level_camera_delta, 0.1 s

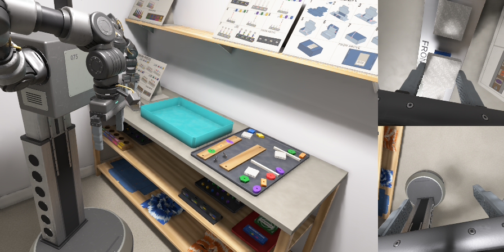R -193 384 674, 0 100 0, -24 0 -97, 110. L -355 651 1800, 0 100 0, 83 0 56, 55. Base. Camera 733, 4 44 90, 100 -9 0

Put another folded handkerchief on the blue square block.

R500500500500500500500 L500533500501500500494 B500500500
